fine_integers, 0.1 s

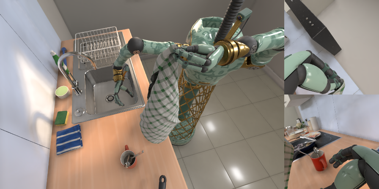R 315 -411 1109, 39 74 -54, 88 -47 -1, 60, tips 13 3 105, 18 75 105, 3 75 105. L 417 -199 1550, -1 -99 14, -100 1 0, 0, tips 13 -34 105, 17 -40 105, 3 -36 105. Camera 691 -212 1771, -54 -16 -83, -22 98 -4
31454,-41052,110885,-20597,-12209,-11104,5958,1298,316,10477,1773,7537,10533,340,7532,10503,41735,-19917,154960,10968,-11148,12618,0,1277,-3394,10455,1715,-3971,10464,275,-3610,10468

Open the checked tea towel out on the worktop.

32581,-38986,110344,-19145,-13227,-10679,5968,1304,322,10478,1768,7539,10525,345,7583,10500,41736,-19917,154977,10972,-11142,12616,0,1469,-5453,9461,1602,-2518,9717,460,-3074,10152
